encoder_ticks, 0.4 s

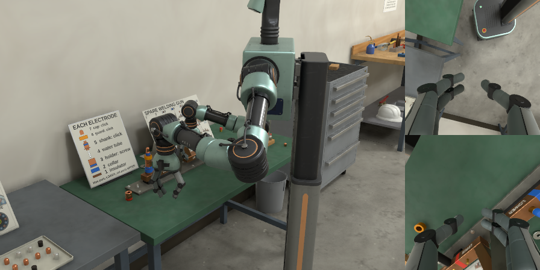R joints -2 2 108 0 -107 -14, 397 -251 119, -2 -3 -100, 97 25 -2, 31, tips 0 -24 146, 12 24 146, -12 23 147. L joints -12 65 129 64 -96 21, 343 364 259, -1 -2 -100, -97 25 1, 29, tips 0 24 145, 12 -22 146, -12 -22 146. Torso joints 825. Base. Camera 0 1560 940, 18 -92 -36, -98 -19 -1
2024,2069,3282,2053,828,1883,31,0,-24,146,12,24,146,-12,23,147,1915,2783,3519,2778,954,2283,29,0,24,145,12,-22,146,-12,-22,146,825,0,0,2048

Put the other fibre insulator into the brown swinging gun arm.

1880,2124,3398,2115,860,1833,31,0,-24,146,12,24,147,-12,23,147,1918,2777,3516,2775,949,2280,29,0,24,145,12,-23,146,-12,-22,146,825,0,0,2048
